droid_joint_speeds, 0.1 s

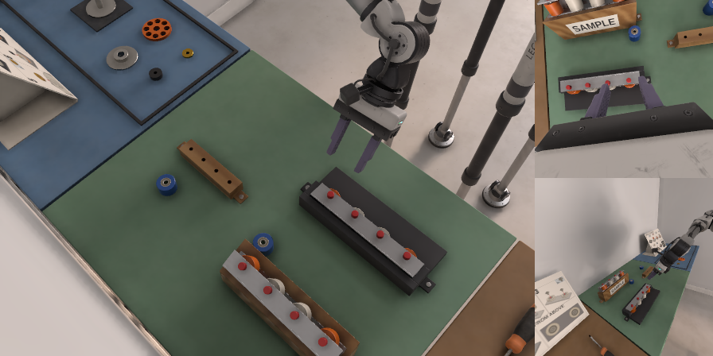R joints 44 108 -90 142 66 -72 -93, 626 180 160, 54 18 -82, 33 -94 1, 50. Torso joints 632. Base. Camera 990 577 986, -23 -45 -86, -86 51 -4

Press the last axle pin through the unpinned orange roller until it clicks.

done
